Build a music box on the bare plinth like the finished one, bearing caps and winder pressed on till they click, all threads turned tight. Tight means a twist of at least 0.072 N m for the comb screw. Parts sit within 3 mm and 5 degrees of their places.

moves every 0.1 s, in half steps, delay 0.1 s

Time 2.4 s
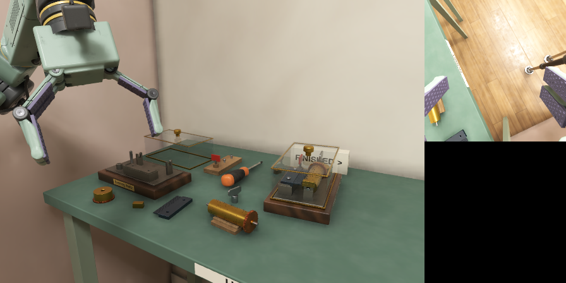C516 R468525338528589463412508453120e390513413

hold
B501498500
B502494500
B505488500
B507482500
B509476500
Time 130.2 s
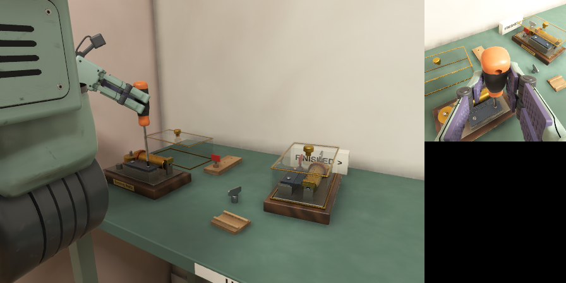C516 R457524426578554530536500407032e383563360

hold
hold
R502504500500494502500
R502504499500486502500
R502500499500488500500
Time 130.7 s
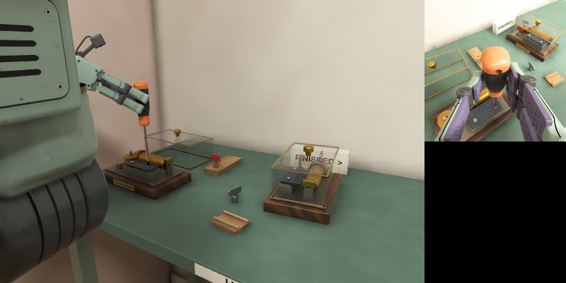C516 R457524426579554530535500406032e383563360

R502496500500494500500
R501490502
R500484500500496500500
R496480501500488502500
R490476506497476503500
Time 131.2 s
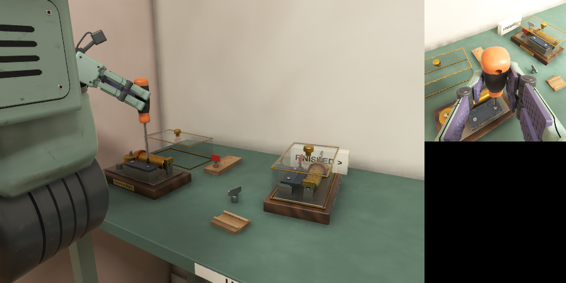C516 R457522426576555535541500409032e382561359

R478474515497460505500
R463476524499446504500
R456484528502440500500
R458498528505444497500
R472508520505458495500
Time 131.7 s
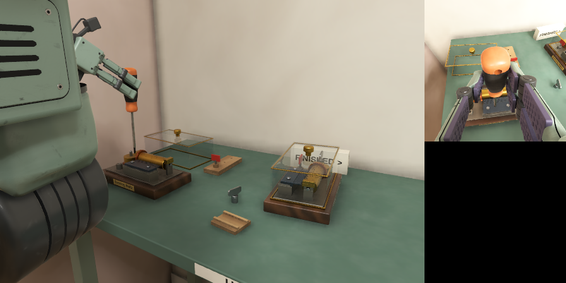C516 R448517432551556565578501438032e376552352

R485512509505474497500
R495508503502488499500
hold
hold
hold
R500508500
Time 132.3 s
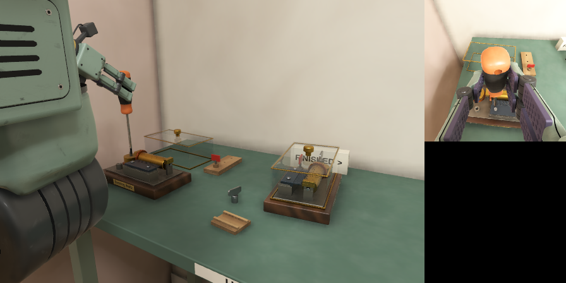C516 R446518433544554572585501448032e375554350

R500516500
R502520500
R502518500
R500514500
R500512500
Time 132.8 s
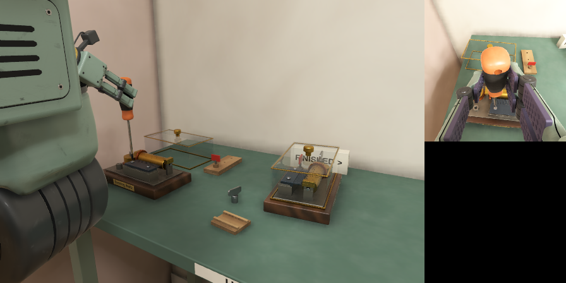C516 R446522433544554572585501448032e376557349

R500510500
R500508500500502500500
R498506501500514500500
R498504501500526500500
R497504503500532502500
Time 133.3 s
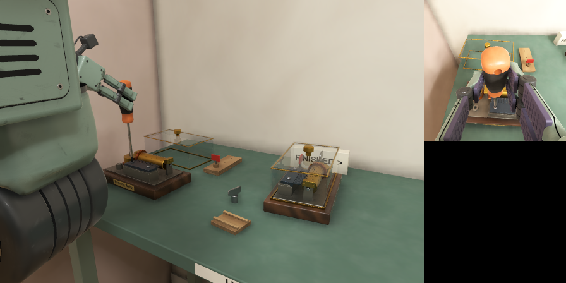C516 R446524433549554569582500442032e376559348

R499504504500532502500
R499504504500532502500
R499504504500532502500
R497504503500534502500
R497504503500534500500
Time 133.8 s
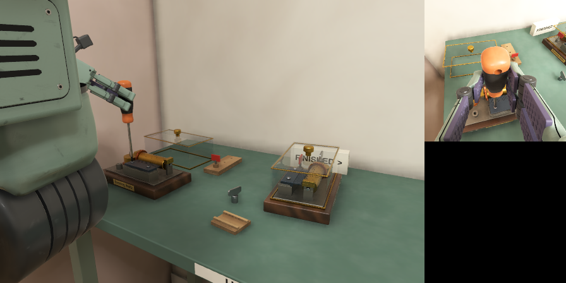C516 R445524434568554550559500419032e379561353

R499504504500534502500
R501504504500532502500
R501504502500522502500
hold
hold
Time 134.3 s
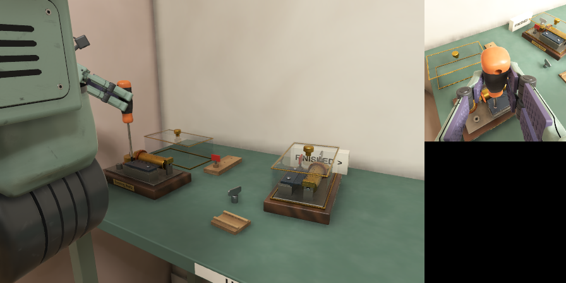C516 R445524435576554535542500409032e381560358

R500504500500492500500
R500504500500486500500
R502500500500488502500
R502496500500494502500
R500490500
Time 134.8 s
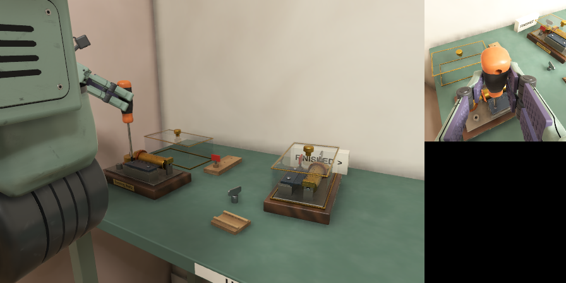C516 R445524435573555541548500413032e380560356

R498482500
R500470500
R504462499502500500500
R517462498510508509500
R533472500522516518500
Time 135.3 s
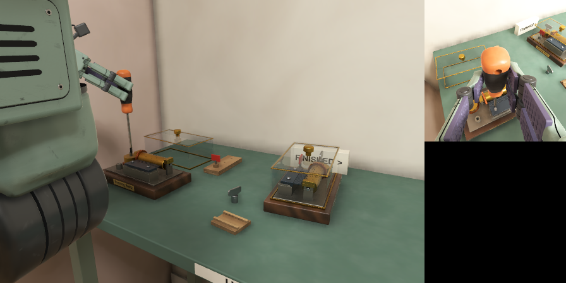C516 R446517434573555541548502412032e379555357

R553490501532524529500
R570506499541532535500
R577518499542536539500
R579524499542538539500
R574528500542540539500
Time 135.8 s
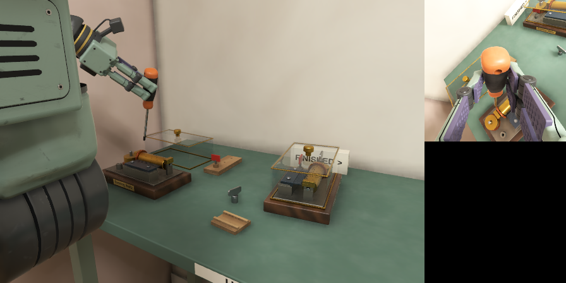C516 R464518435565564542512546412032e383548368

R572530500540540539500
R572532500537542540500
R572536500537542540500
R568540499535542540500
R566544498535544540500
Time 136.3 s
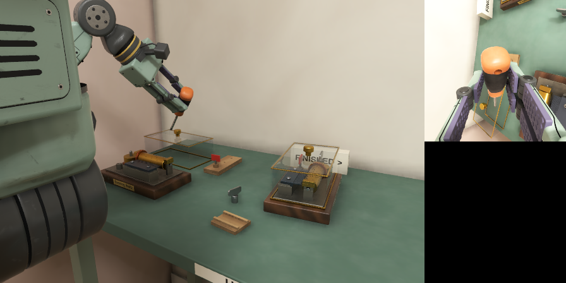C516 R482526435557571542465567434032e389544375

R564546500533546539500
R562550499531548541500
R560552499531548541500
R556554500529548538500
R552560499529550540500
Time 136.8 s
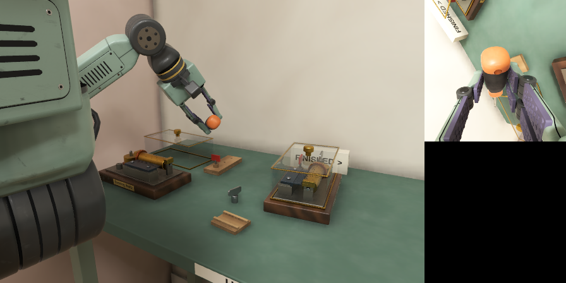C516 R498539435546578542421558479032e397540384

R548564500527550540500
R539566500525548539500
R533570498523550539500e528496520
R527574499523552541500e523498516
R519574499521552538500e518498511
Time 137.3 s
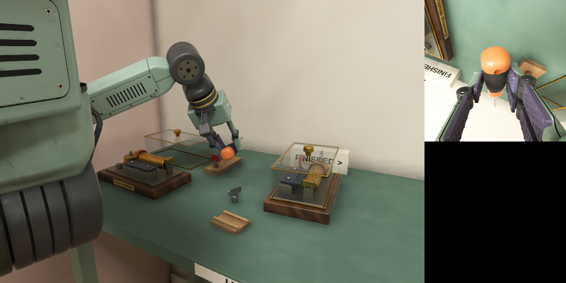C516 R510559435534584541409520536032e406537391

R508562500517542531500e513498507
R504548499511530523500
R502536500505516512500
R500524500
R498514500
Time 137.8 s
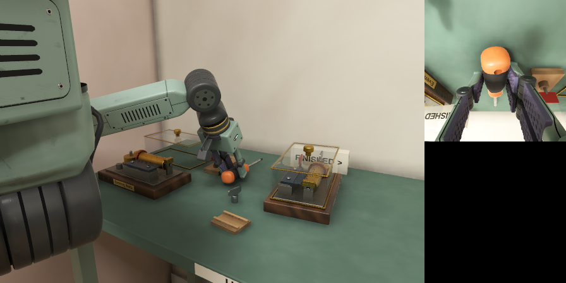C516 R512572435529586541418500558032e407538392

hold
hold
R500500500500500500514
hold
hold
hold
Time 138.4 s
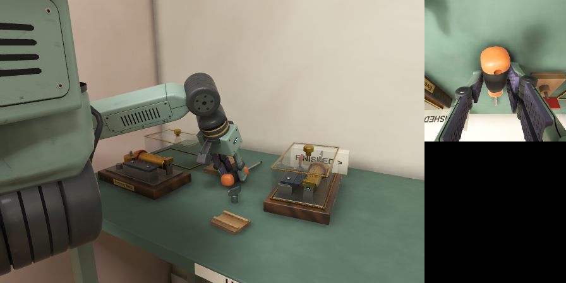C516 R512573435529586541418500558040e407538392

hold
hold
R500498498
R500486500
R500472500500500500478
R500462500499496498500
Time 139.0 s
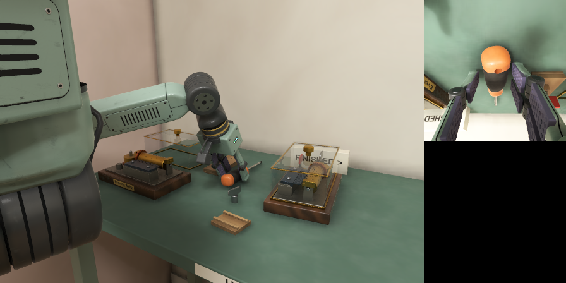C516 R512572435529586541418500557046e407538392

R500462498495488495500
R499466496487470486500
R498476491483454479500
R498480485478444472500e504516501
R499484479478442472500e502520500
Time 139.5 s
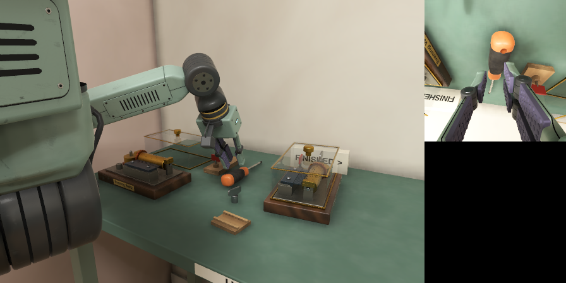C516 R512562433529587540407515534024e409535393

R500488477478442472500e504520501
R498490477476442471500e506522501
R498492475476440471500
R498492475476440473500
R499492473476442473500
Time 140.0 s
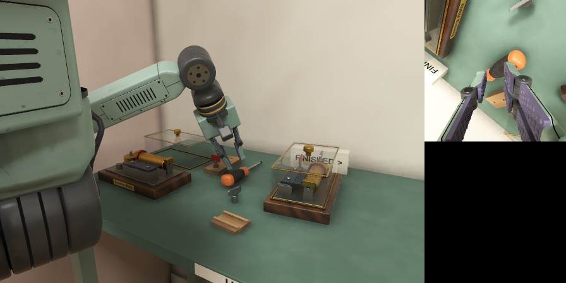C516 R511559427531587538412541477024e409540393

R499496473474440473500
R497498472474440473500e507524498
R498498475475440475500
R496500474475440475500
R497504472473440475500e495504497
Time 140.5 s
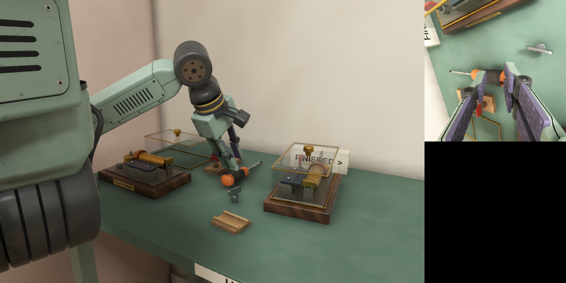C516 R511558420532588536450548428024e410546393

R497502472473440475500e489488495
R498502475475440475500e493496496
R499504473475440475500
R498506475473442475500
R498508477473442477500e495504495
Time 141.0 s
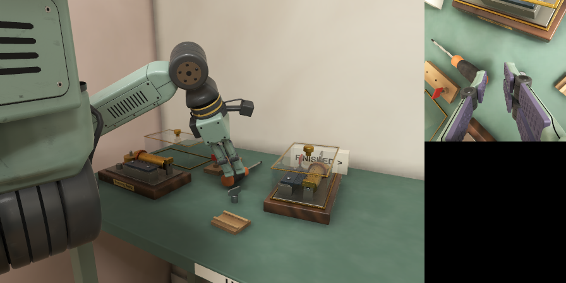C516 R510559413534588534502535406024e409546392

R498510477473440477500e487490493
R497514479475442477500e485500492
R498518483476448480500e498518493
R501514490481462485500
R501510496488476491500
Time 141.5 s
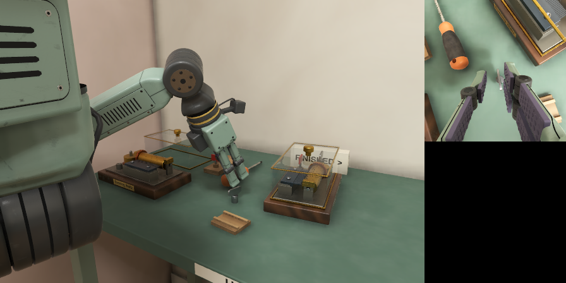C516 R509562407536588531558505419024e407549390

R500506500495488497500
hold
hold
R500500500500500500500
R500502500
R500514500
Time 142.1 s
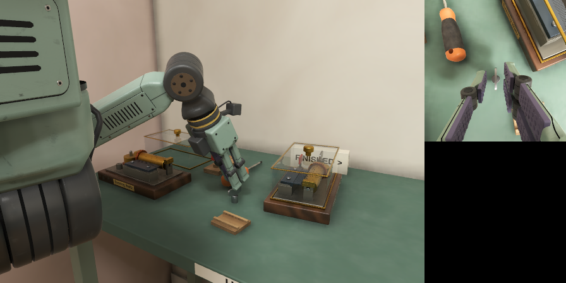C516 R509563407536588530564500423024e407550390

R500528498
R500534498
R500532500
R500520500
hold
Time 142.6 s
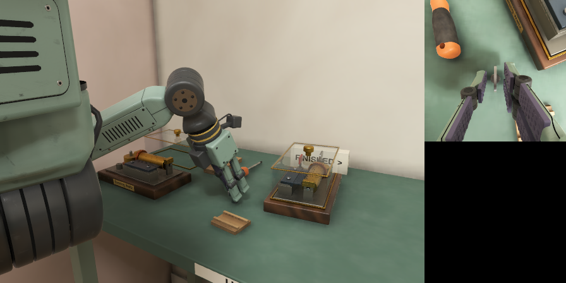C516 R510570407536588530564500423024e406555388

R500500500500502500500
R500500500500502500476
hold
hold
hold
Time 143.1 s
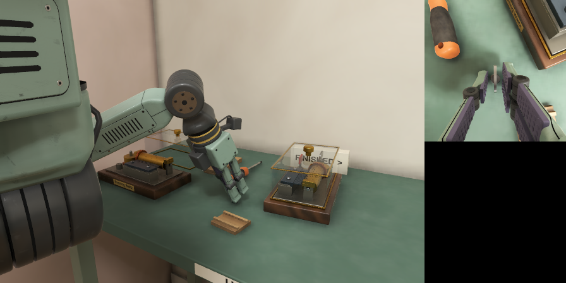C516 R510571407536588530563500423013e406555388

hold
hold
hold
hold
R500498500
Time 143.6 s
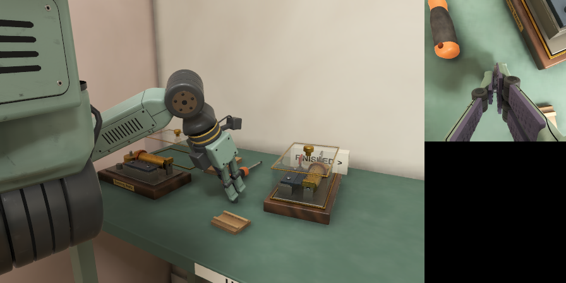C516 R510571407536588530563500423003e406555388

R500482500
R500468500
R500476500
hold
hold
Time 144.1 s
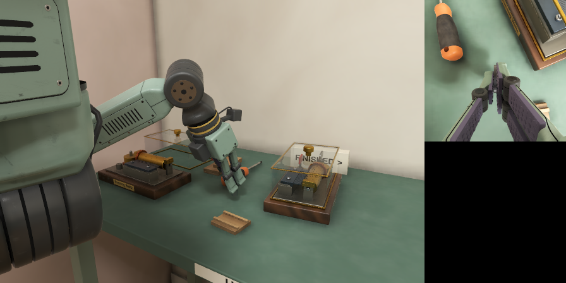C516 R510566407536588530563500423002e407552389

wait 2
R498486500500492498500
R495472503499484498500
R482452512496472499500e491438510
R469438523496460499500e484406504
R449436537497450497500
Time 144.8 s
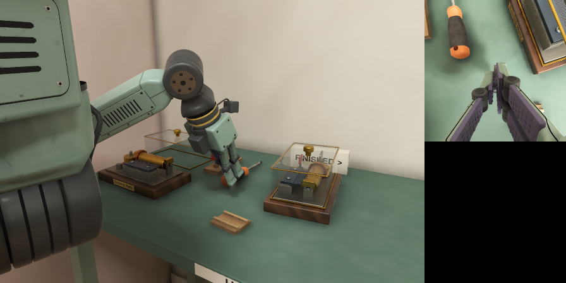C516 R508560408533588533572499431002e406545390

R434446547495444497500
R424462557495442497500
R421470560497442497500e448404454
R419480560497442497500e447406449
R415484559496442499500e465430458
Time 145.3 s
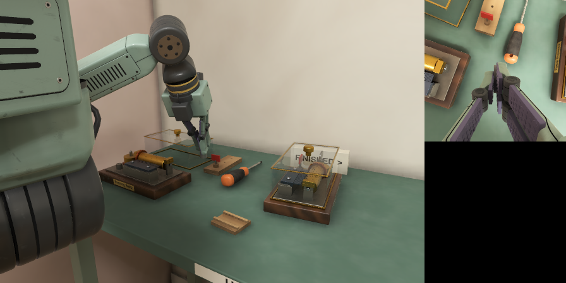C516 R491548421517589542597494474002e397527385

R417494559496444499500e476446465
R414496563498442501500
R412500560498440501500
R417506559497440503500e498452483
R414510561499440506500e507446487
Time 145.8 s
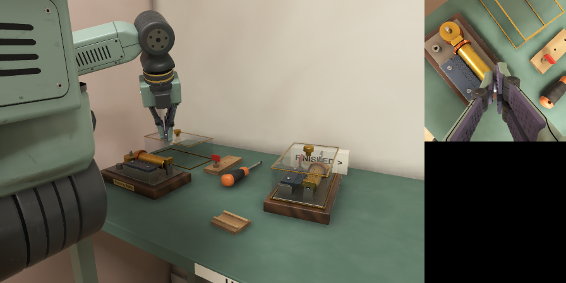C516 R468545437494591541596493528002e391513377

R417512557502442509500
R425518553502444509500
R432524549503448511500
R455522532504464509500
R475520518502478507500
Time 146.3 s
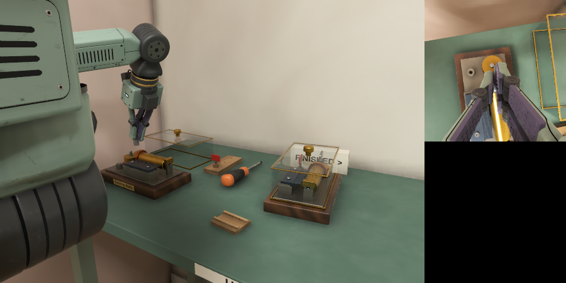C516 R446550451469590531568499573002e395505377

R492512506501490504500
hold
R502500500
hold
hold
R502506500
